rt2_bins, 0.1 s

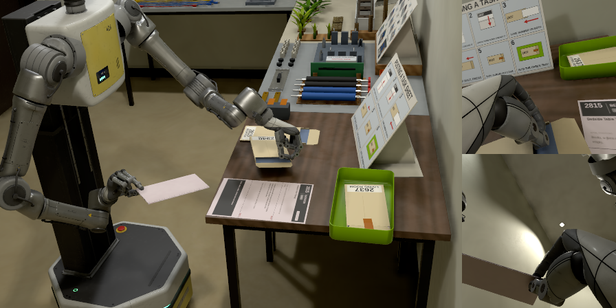R 301 -231 47, 93 -35 2, -1 3 100, 0, tips 17 40 133, 19 53 134, 7 48 68, -11 46 60. L 724 30 50, 17 -30 -94, -88 -47 -1, 0, tips 19 -46 123, 19 -57 125, 7 -49 68, -11 -47 60. Base. Camera 1086 -1551 1000, -29 82 -49, 95 30 -7

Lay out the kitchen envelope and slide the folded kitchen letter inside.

0 128 128 128 128 128 128 255 128 128 128 128 128 128 128 128 128 128 128 128 118 117 127 128 128 108 255 128 128 128 128 128 128 128 128 128 128 128 128 128 128 128
